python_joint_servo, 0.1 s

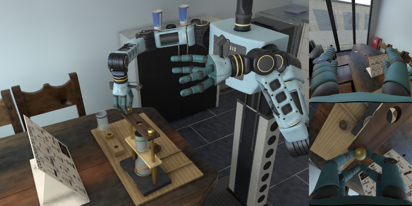R joints 83 35 -80 84 83 -95 4, 535 -162 318, 0 0 -100, 71 70 0, 20, tips 19 -19 130, 19 18 131, -19 6 127, -19 -6 127. L joints 30 47 14 131 -119 67 -76, 518 271 645, 93 -37 -7, -37 -93 2, 112, tips 19 66 131, 19 -66 131, -19 -66 131, -19 66 131. Torso joints 756. Base. Camera 900 886 992, -38 -77 -51, -88 47 -6
right.servo_j([1.443, 0.608, -1.396, 1.465, 1.452, -1.662, 0.061])
right.gripper.move(0.020)
right.move_thumb(0.019, -0.019, 0.130)
right.move_index(0.019, 0.018, 0.131)
right.move_middle(-0.019, 0.006, 0.127)
right.move_ring(-0.019, -0.006, 0.127)
left.servo_j([0.524, 0.825, 0.245, 2.289, -2.083, 1.168, -1.321])
left.gripper.move(0.112)
left.move_thumb(0.019, 0.066, 0.131)
left.move_index(0.019, -0.066, 0.131)
left.move_middle(-0.019, -0.066, 0.131)
left.move_ring(-0.019, 0.066, 0.131)
torso.move(0.756)
base.move(0.000, 0.000, 0.000)

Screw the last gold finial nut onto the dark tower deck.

right.servo_j([1.411, 0.647, -1.359, 1.529, 1.437, -1.682, 0.762])
right.gripper.move(0.006)
right.move_thumb(0.019, -0.006, 0.126)
right.move_index(0.019, -0.002, 0.123)
right.move_middle(-0.019, -0.001, 0.124)
right.move_ring(-0.019, 0.001, 0.124)
left.servo_j([0.523, 0.825, 0.245, 2.290, -2.084, 1.168, -1.321])
